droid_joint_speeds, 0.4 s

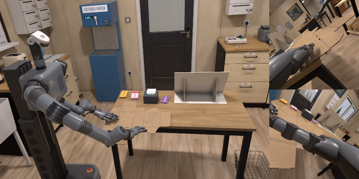R joints 74 57 -117 80 25 21 61, 624 -156 826, 7 21 -97, 54 81 22, 96, tips 125 7 35, 33 143 96, 6 153 101, -22 144 97. L joints -33 13 -39 120 -40 -45 43, 378 102 776, 21 -1 -98, -98 3 -21, 26, tips 58 -104 74, 33 -143 96, 6 -149 106, -22 -144 97. Torso joints 674. Base. Camera 806 -1220 1725, -12 89 -44, 99 9 -8

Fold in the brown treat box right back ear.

[-0.24, -0.14, 0.10, -0.23, 0.07, 0.03, -0.16, 0.00, 0.001, -0.003, -0.003, 0.000, 0.000, 0.000, 0.000, 0.000, 0.000, 0.000, 0.000, 0.000, 0.25, -0.05, 0.06, -0.04, 0.16, -0.13, -0.10, 0.84, 0.000, 0.000, 0.000, 0.000, 0.000, 0.000, 0.000, 0.008, 0.004, 0.000, 0.000, 0.000, 0.003, 0.000, 0.000, 0.000]
